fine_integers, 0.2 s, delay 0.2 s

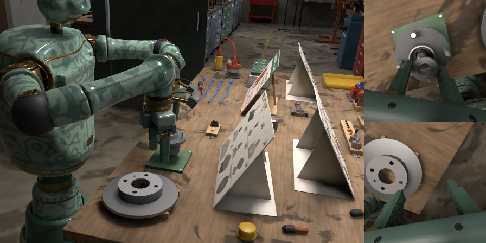R 458 -325 241, 1 0 -100, 51 -86 1, 70. L 435 54 175, 0 0 -100, -63 -77 0, 43. Base. Camera 595 -1159 684, -9 92 -39, 99 11 4
45800,-32490,24077,30259,8228,196,7000,43532,5384,17472,-29554,10542,57,4291,0,0,0

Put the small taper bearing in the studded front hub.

45789,-32445,24090,30257,8226,192,7000,43766,5977,14728,-29520,10672,50,3289,1,-15,-1
